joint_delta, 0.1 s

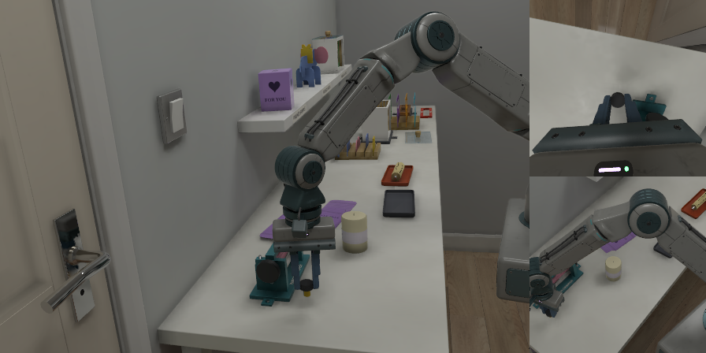R joints -27 46 25 86 -23 52 -56, 487 401 59, 1 1 -100, 90 43 1, 24. Torso joints 544. Base. Camera 122 1201 543, 46 -84 -30, -89 -45 -8

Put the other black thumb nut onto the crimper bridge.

R535490554486474542332477
